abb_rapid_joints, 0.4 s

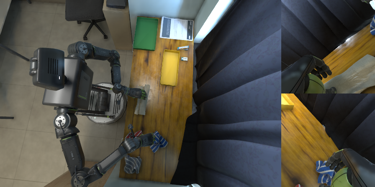R joints 92 67 -96 109 -110 54 -146, 510 -285 900, -1 0 -100, 97 25 -1, 46, tips 15 16 124, 21 77 125, 4 77 125, -13 78 122, -28 79 109. L joints 30 21 -70 116 -26 -78 68, 460 -1 797, 51 -6 -86, -85 12 -51, 30, tips 15 -25 124, 21 -70 125, 4 -71 125, -13 -71 122, -28 -72 109. Torso joints 355. Base. Camera 467 -190 1922, -2 20 -98, 100 8 0
T_ROB_R: MoveAbsJ [92.4,67.2,-95.9,109.0,-109.9,54.3,-145.8], vmax, fine, tool0;
T_ROB_R: g_MoveTo 45.6;
T_ROB_R: Set_thumb [14.9,16.5,124.5];
T_ROB_R: Set_index [21.2,77.2,125.2];
T_ROB_R: Set_middle [3.7,76.9,125.1];
T_ROB_R: Set_ring [-12.7,77.8,121.6];
T_ROB_R: Set_little [-28.0,79.3,109.3];
T_ROB_L: MoveAbsJ [30.1,21.2,-69.7,116.2,-26.2,-77.5,68.1], vmax, fine, tool0;
T_ROB_L: g_MoveTo 30.5;
T_ROB_L: Set_thumb [15.3,-24.7,124.3];
T_ROB_L: Set_index [21.3,-69.7,125.3];
T_ROB_L: Set_middle [3.9,-70.7,125.3];
T_ROB_L: Set_ring [-12.6,-70.7,121.7];
T_ROB_L: Set_little [-27.8,-72.3,109.3];
Set_torso [354.9];
Set_base [0.0,0.0,0.0];

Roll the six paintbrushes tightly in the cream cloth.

T_ROB_R: MoveAbsJ [92.4,67.3,-95.9,108.9,-109.9,54.4,-146.0], vmax, fine, tool0;
T_ROB_R: g_MoveTo 45.9;
T_ROB_R: Set_thumb [15.0,16.5,124.5];
T_ROB_R: Set_index [21.1,76.9,125.2];
T_ROB_R: Set_middle [3.7,77.0,125.1];
T_ROB_R: Set_ring [-12.7,77.4,121.7];
T_ROB_R: Set_little [-28.0,79.4,109.3];
T_ROB_L: MoveAbsJ [29.7,21.2,-69.9,115.8,-27.4,-77.1,68.7], vmax, fine, tool0;
T_ROB_L: g_MoveTo 31.2;
T_ROB_L: Set_thumb [15.3,-23.6,124.2];
T_ROB_L: Set_index [21.0,-69.7,126.3];
T_ROB_L: Set_middle [3.9,-70.3,125.3];
T_ROB_L: Set_ring [-12.6,-70.6,121.7];
T_ROB_L: Set_little [-27.7,-72.1,109.3];
Set_base [0.2,0.0,0.0];
